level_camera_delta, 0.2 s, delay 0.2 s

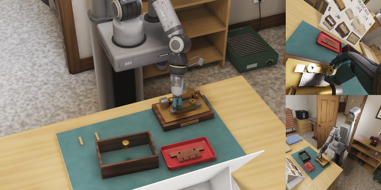R 92 1125 1278, 3 99 17, -23 17 -96, 29, tips 13 18 105, 20 60 105, 5 60 105. Base. Camera 1221, -2 65 76, 100 3 0

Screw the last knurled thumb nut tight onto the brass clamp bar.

R498500499499372500501t500500500i500499500m500500500
